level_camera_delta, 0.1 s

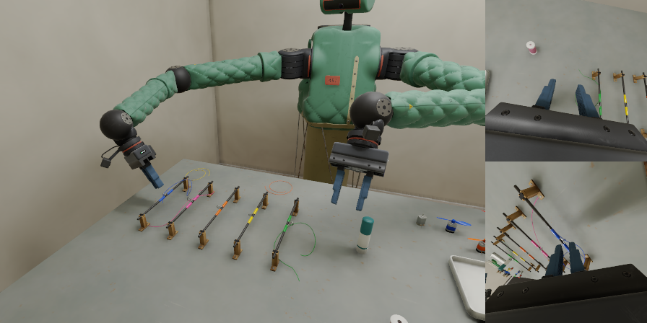R -271 431 730, 47 87 -15, -60 44 67, 13. L 216 344 492, -32 79 -53, -86 0 51, 40. Camera 1304, -1 44 90, 100 2 0

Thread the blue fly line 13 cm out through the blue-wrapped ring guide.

R492500496509516495500 L500500500
